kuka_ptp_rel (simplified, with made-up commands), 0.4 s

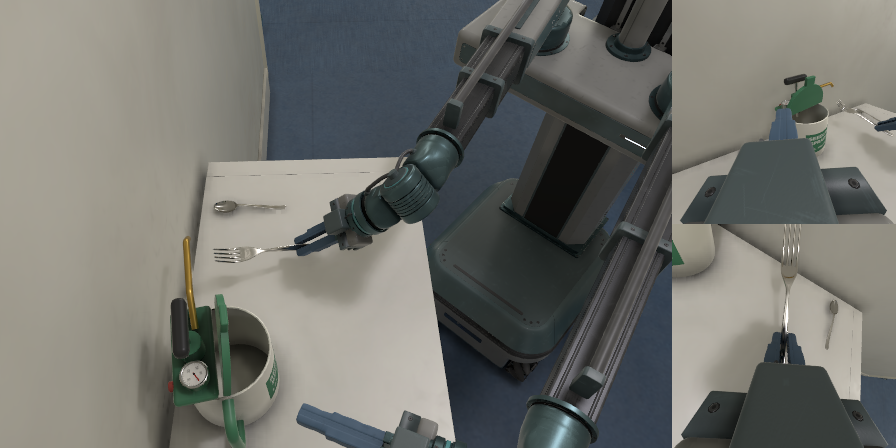R joints -12 93 122 -42 -75 45, 745 -179 913, 39 -57 -72, -53 -78 34, 9. L joints 8 208 237 86 -78 -89, 971 69 1068, 35 -93 -7, -94 -35 1, 0. Torso joints 598. Camera 1083 219 1701, -42 -40 -81, -68 73 0

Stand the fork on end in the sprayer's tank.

R: PTP_REL {A1 -4.84, A2 -2.5, A3 -2.8, A4 -14.36, A5 -3.10, A6 -10.01}
R: GRIP(0.0)
